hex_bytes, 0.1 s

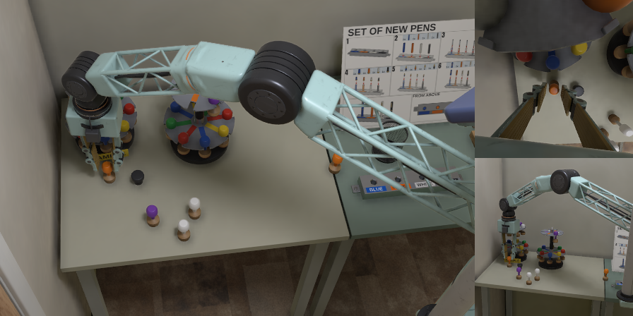R -285 1433 962, 0 100 0, 100 0 -2, 41. Camera 2296, 4 82 57, 100 -5 0

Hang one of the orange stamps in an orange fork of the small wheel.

7FF803808800800800C41
